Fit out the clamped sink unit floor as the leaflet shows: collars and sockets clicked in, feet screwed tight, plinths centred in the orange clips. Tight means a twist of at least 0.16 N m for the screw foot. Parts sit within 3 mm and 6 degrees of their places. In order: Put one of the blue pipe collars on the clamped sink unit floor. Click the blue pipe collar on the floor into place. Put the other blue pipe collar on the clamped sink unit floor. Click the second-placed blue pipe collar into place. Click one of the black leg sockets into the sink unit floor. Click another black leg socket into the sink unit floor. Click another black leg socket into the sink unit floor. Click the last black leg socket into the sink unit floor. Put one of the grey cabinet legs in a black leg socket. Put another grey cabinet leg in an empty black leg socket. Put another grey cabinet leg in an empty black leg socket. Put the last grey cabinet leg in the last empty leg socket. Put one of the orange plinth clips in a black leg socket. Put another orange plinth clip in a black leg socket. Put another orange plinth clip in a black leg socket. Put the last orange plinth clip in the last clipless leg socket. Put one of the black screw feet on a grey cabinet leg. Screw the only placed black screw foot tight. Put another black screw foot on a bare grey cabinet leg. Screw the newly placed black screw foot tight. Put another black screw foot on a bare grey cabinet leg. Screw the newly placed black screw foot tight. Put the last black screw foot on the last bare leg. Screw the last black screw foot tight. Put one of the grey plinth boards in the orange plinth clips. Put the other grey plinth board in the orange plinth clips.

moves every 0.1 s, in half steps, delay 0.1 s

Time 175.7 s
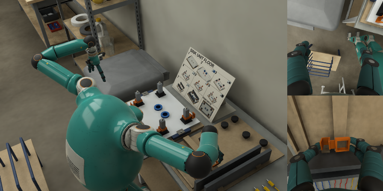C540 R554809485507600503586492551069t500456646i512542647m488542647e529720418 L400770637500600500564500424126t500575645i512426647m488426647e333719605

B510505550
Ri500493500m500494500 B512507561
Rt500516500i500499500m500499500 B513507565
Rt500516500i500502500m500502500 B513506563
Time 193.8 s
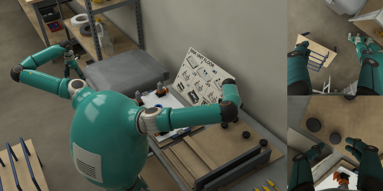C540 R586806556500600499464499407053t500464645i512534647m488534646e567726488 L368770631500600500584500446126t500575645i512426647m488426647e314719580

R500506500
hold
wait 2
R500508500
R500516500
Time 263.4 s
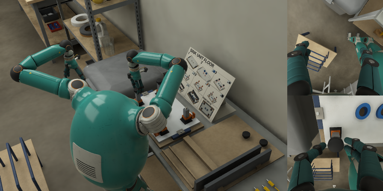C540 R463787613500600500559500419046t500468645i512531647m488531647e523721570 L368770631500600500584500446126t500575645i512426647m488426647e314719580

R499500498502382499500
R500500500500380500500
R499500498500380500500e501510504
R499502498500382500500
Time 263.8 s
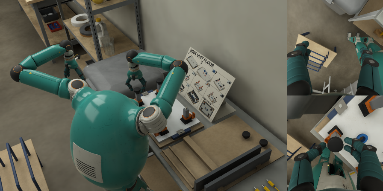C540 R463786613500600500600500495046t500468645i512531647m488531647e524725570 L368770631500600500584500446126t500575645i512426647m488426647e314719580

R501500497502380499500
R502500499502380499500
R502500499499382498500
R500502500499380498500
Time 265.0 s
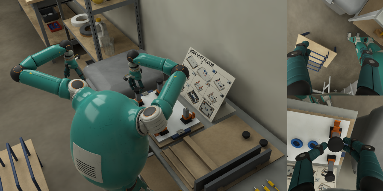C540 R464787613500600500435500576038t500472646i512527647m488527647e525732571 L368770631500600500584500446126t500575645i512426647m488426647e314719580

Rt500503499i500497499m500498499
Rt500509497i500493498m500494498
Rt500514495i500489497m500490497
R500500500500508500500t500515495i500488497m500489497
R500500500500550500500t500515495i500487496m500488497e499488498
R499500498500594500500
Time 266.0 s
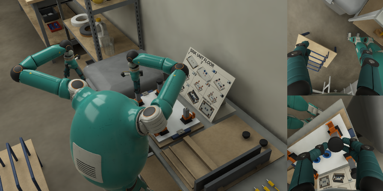C540 R463787613500600500509500600033t500474645i512525646m488524646e525730571 L368770631500600500584500446126t500575645i512426647m488426647e314719580

R500498500500620500500
R498500501501620502500
R499500503501620502500
R501500502498618501500e495480497
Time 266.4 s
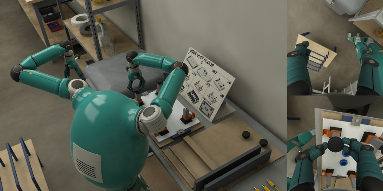C540 R463787613500600500584500555033t500474645i512525646m488524646e525727571 L368770631500600500584500446126t500575645i512426647m488426647e314719580

R501500502498618501500
R499500503500620500500
R501500502500620500500
R501500502500618500500
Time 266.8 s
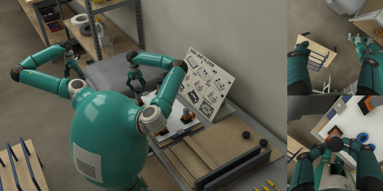C540 R463787613500600500591500459033t500474645i512525646m488524646e523723570 L368770631500600500584500446126t500575645i512426647m488426647e314719580

R501500502500618500500
R501500502500620500500
R503500501501620502500
R502500499500620500500
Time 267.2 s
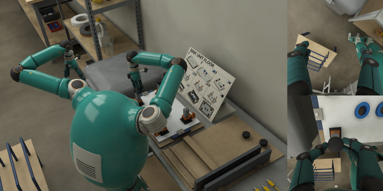C540 R463787614500600500536500407033t500474645i512525646m488524646e523720570 L368770631500600500584500446126t500575645i512426647m488426647e314719580

R502498499500620500500e492472494
R502500499500618500500
R502500499501618502500
R502500499501620502500
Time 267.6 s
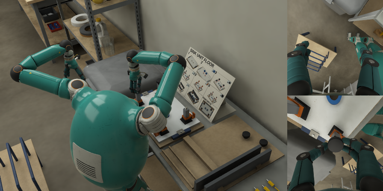C540 R464787613500600500450500413033t500474645i512525646m488524646e521715568 L368770631500600500584500446126t500575645i512426647m488426647e314719580

R502500499500620500500
R500500500500618500500
R499500498498618501500
R501500497498612501500t500511497i500491498m500491498
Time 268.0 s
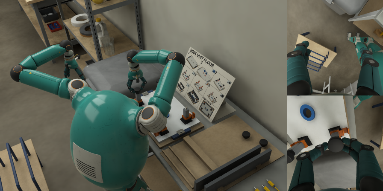C540 R464787613500600500401500484033t500474645i512525646m488524646e520710567 L368770631500600500584500446126t500575645i512426647m488426647e314719581

R500500500500570500500t500504499i500497499m500497499
R500498500500526500500t500499500i500501500m500501500
R500500500500504500500t500498500i500502500m500502500
Rt500497500i500503500m500503500
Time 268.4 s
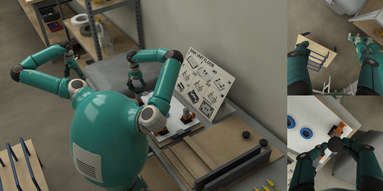C540 R464787613500600500407500537036t500473645i512526647m488526646e518707567 L368770631500600500584500446126t500575645i512426647m488426647e314719581

Rt500496500i500504500m500504500
hold
Rm500503500
hold
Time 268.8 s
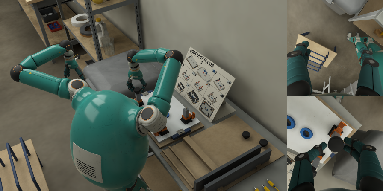C540 R464787613500600500407500537044t500469645i512530647m488530647e518707567 L368770631500600500584500446126t500575645i512426647m488426647e314719581

Rt500499500i500501500
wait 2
R500500500500450500500
R500500500500402500500
R501500502500384500500
R501498502502382499500e510520505
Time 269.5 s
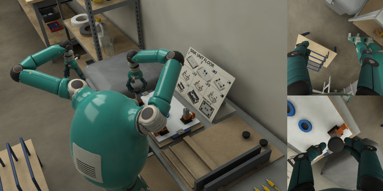C540 R464787613500600500400500502046t500468645i512531647m488531647e519709567 L368770631500600500584500446126t500575645i512426647m488426647e314719580

R499500503502380499500
R498500501500380500500
R498500501499382498500
R500500500501382497500
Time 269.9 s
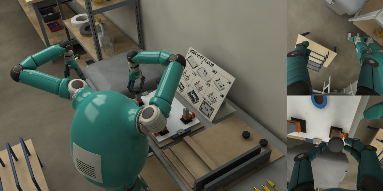C540 R464787614499600500436500423046t500468645i512531647m488531647e522714568 L368770631500600500584500446126t500575645i512426647m488426647e314719580

R498500501502382499500
R498500501500380500500
R500502500500380500500
R497500499500382500500
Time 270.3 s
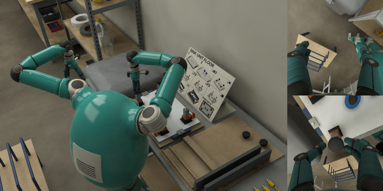C540 R463787614500600500519500402046t500468645i512531647m488531647e523720570 L368770631500600500584500446126t500575645i512426647m488426647e314719580

R499500498499382498500e501512502
R499500498502380499500
R499500498502380499500
R499502498500382500500
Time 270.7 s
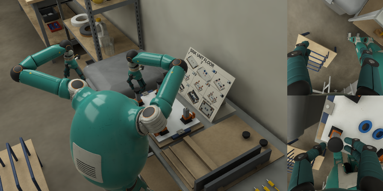C540 R463787613500600500588500453046t500468645i512531647m488531647e524723570 L368770631500600500584500446126t500575645i512426647m488426647e314719580

R499500498500382500500
R500500500500380500500
R499500498499380498500
R501500497501382497500
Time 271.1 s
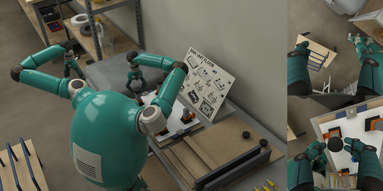C540 R463787613500600500592500540046t500468645i512531647m488531647e524727570 L368770631500600500584500446126t500575645i512426647m488426647e314719581

R502500499502382499500
R502500499500380500500
R502500499500380500500
R502502499500382500500e503504501
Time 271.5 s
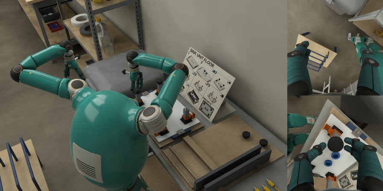C540 R463787613500600500527500596046t500468645i512531647m488531647e525730571 L368770631500600500584500446126t500575645i512426647m488426647e314719580

R503500501500382500500
R501498502499388498500t500504500i500496500m500496500
R500498500500430500500i500495500m500495500
R500500500500476500500t500505500i500495500m500495500
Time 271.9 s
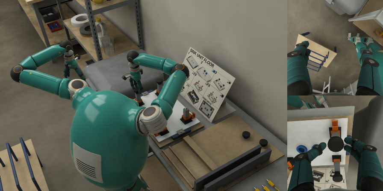C540 R464787613500600500444500583044t500469645i512530647m488530647e525731571 L368770631500600500584500446126t500575645i512426647m488426647e314719580

Rt500504500i500495500m500495500
Rt500504500i500495500m500495500
R500502500500500500500t500504499i500497499m500497499
Rt500514496i500490497m500490497
Rt500524491i500483494m500483494
R500500500500508500500t500525490i500480494m500481494
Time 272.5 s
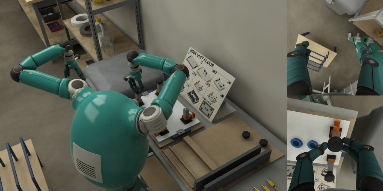C540 R464787613500600500435500576034t500474645i512525646m488525646e525732571 L368770631500600500584500446126t500575645i512426647m488426647e314719580

R499500498500546500500t500525490m500480494
R499500498500588500500
R500500500500606500500t500523491m500481494
R498500501500610500500
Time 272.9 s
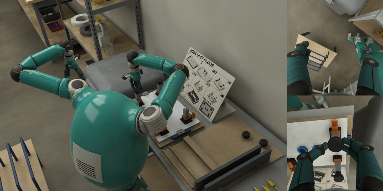C540 R464787613500600500464500593032t500475645i512525646m488524646e525731571 L368770631500600500584500446126t500575645i512426647m488426647e314719580

R498500501500612500500
R498500501501612502500
R498500501501612502500t500522492i500481494m500482495
R500500500498610501500
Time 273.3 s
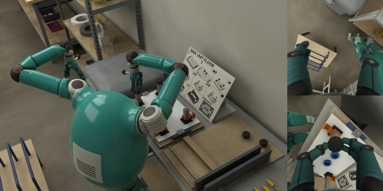C540 R463787613500600500553500585032t500475645i512525646m488524646e525729571 L368770631500600500584500446126t500575645i512426647m488426647e314719580

R501500502498610501500i500482494m500483495
R499500503500612500500e497482497
R499500503500612500500
R500500500500610500500
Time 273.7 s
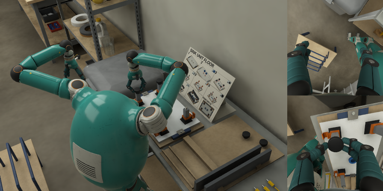C540 R463787613500600500598500517032t500475645i512525646m488524646e524725571 L368770631500600500584500446126t500575645i512426647m488426647e314719580

R501500502501610502500t500521492
R501500502501612502500
R501500502500612500500
R501500502500610500500
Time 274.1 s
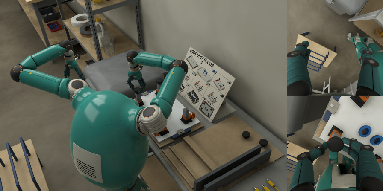C540 R463787613500600500579500439032t500475645i512525646m488524646e524723570 L368770631500600500584500446126t500575645i512426647m488426647e314719580

R501500502500610500500e494478495
R503500501500612500500
R502500499500612500500
R502500499501612502500
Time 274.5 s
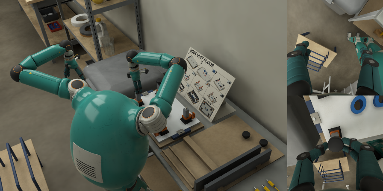C540 R463787614500600500519500402032t500475645i512525646m488524646e523719569 L368770631500600500584500446126t500575645i512426647m488426647e314719580

R502500499501612502500
R503500501500604500500
R500500500500564500500
R500500500500522500500
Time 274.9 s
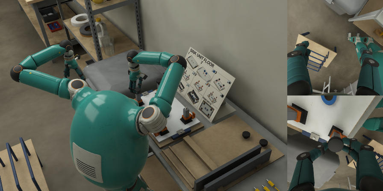C540 R464787613500600500441500419032t500475645i512525646m488524646e522716569 L368770631500600500584500446126t500575645i512426647m488426647e314719581

R502500499500504500500
hold
hold
R500500500500522500500
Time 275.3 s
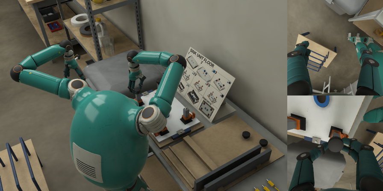C540 R464787613500600500434500425032t500475645i512525646m488524646e522715568 L368770631500600500584500446126t500575645i512426647m488426647e314719581

R500500500500542500500
R501500502500532500500
hold
R500500500500504500500
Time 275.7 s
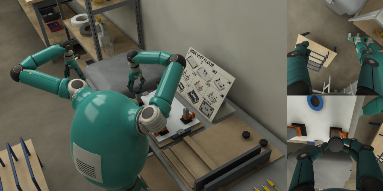C540 R464787614499600500420499440032t500475645i512525646m488524646e521714568 L368770631500600500584500446126t500575645i512426647m488426647e314719580

hold
hold
R500500500501508497500
R502500499499514498500
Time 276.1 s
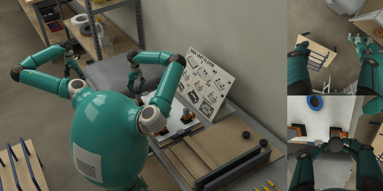C540 R464787613499600500419499441032t500475645i512525646m488524646e522714568 L368770631500600500584500446126t500575645i512426647m488426647e314719581

R502500499500512500500
hold
hold
Rt500516495i500487496m500487496
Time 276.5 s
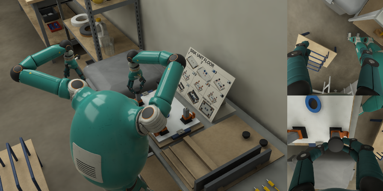C540 R464787613500600500416500446032t500475645i512525646m488524646e521714568 L368770631500600500584500446126t500575645i512426647m488426647e314719580

Rt500505499i500495499m500496499
Rt500499500i500501500m500501500
Rt500498500i500502500m500502500
Rt500497500i500503500m500503500
Rt500496500i500504500m500504500
Rt500493500i500507500m500508500
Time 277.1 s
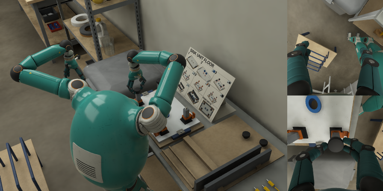C540 R464787613500600500416500446039t500472645i512528647m488528647e521714568 L368770631500600500584500446126t500575645i512426647m488426647e314719581

R498500501m500506500
hold
Rm500501500
hold
hold
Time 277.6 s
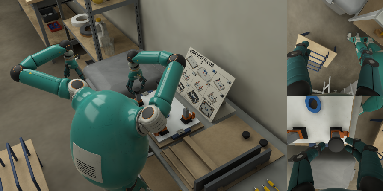C540 R464787613500600500416500446051t500466645i512534647m488534647e521714568 L368770631500600500584500446126t500575645i512426647m488426647e314719581

R500488500
R503472497
R520454490500498500500
R543446476500496500500t500498500i500501500m500501500
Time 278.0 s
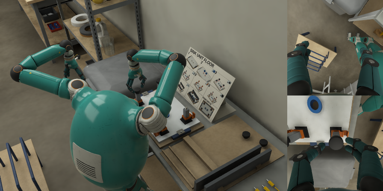C540 R464783613500600500416500446051t500466645i512534647m488534647e521712567 L368770631500600500584500446126t500575645i512426647m488426647e314719581

R575462460500494500500
R602488445500492500500t500499500e586486431
R614502437498490501500
R614500437497488499500
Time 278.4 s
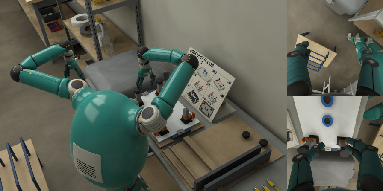C540 R482777604500600501419500442053t500464645i512534647m488534647e535707556 L368771631500600500584500446126t500575645i512426647m488426647e314719580

R614498437499488498500
R614502437499490498500
R614502437497490499500
R614500437497490499500e550510392
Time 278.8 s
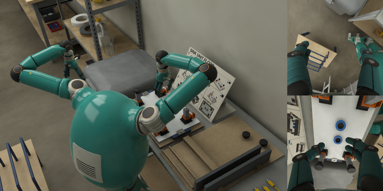C540 R511777588500600500424500435053t500464645i512534647m488534647e557710530 L368770631500600500584500446126t500575645i512426647m488426647e314719580

R615500439500490500500e539510389
R615502439500490500500e531514390
R614502437497490499500e522516395
R614502437497490499500e512516404
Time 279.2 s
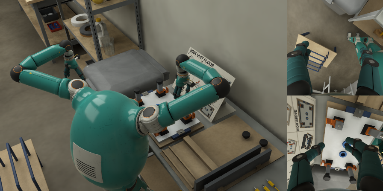C540 R533777576500600500429500430053t500464645i512534647m488534647e563712511 L368770631500600500584500446126t500575645i512426647m488426647e314719580

R615498439499490498500e504512406
R614502437499490498500e498514419
R614502437499490498500e496514426
R615498439499490498500e492510435
